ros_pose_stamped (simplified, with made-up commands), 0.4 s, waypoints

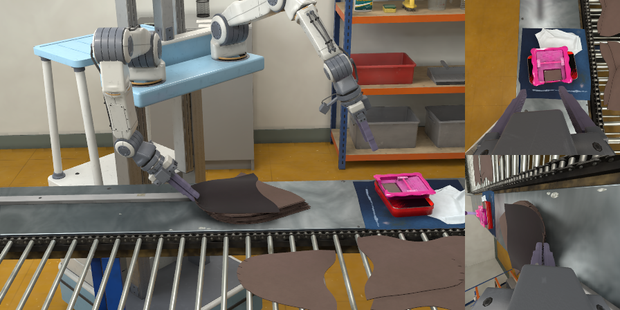R 566 -253 46, 47 52 -71, -48 -53 -70, 2. L 880 158 174, 30 29 -91, 76 -65 4, 68. Camera 1839 -1310 889, -66 63 -40, 70 71 -3
right_pose: {position: {x: 0.5658, y: -0.2529, z: 0.0462}, orientation: {x: -0.863, y: 0.333, z: -0.138, w: 0.354}}
right_gripper: {position: 0.0021}
left_pose: {position: {x: 0.8804, y: 0.1578, z: 0.1744}, orientation: {x: -0.886, y: -0.412, z: -0.200, w: 0.068}}
left_gripper: {position: 0.0681}

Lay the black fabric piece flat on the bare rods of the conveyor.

right_pose: {position: {x: 0.5714, y: -0.2458, z: 0.1215}, orientation: {x: -0.863, y: 0.333, z: -0.138, w: 0.354}}
right_gripper: {position: 0.0000}
left_pose: {position: {x: 0.8803, y: 0.1579, z: 0.1744}, orientation: {x: -0.887, y: -0.411, z: -0.200, w: 0.067}}
